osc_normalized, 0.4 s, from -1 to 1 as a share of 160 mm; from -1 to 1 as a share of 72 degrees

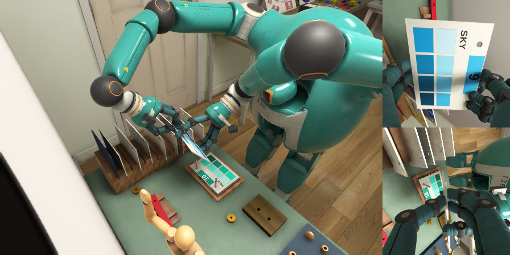R 449 -141 991, -65 12 -75, -74 13 66, 0, tips 0 -7 144, 12 7 146, -12 7 146. L 422 -88 950, 80 -15 -58, 58 -10 81, 103, tips 0 62 145, 12 -58 147, -12 -59 147. Base. Camera 728 307 1472, -45 -58 -68, -78 62 -1

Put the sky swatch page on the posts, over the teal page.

[0.000, 0.000, 0.000, 0.000, 0.000, 0.000, 1.00, 0.000, 0.000, 0.000, 0.000, 0.000, 0.000, 0.000, -0.001, -0.006, 0.000, 0.000, 0.000, 0.000, 0.000, 0.000, -0.37, 0.000, -0.025, 0.005, 0.000, 0.014, -0.001, 0.000, 0.016, -0.001, 0.000, 0.000, 0.000]
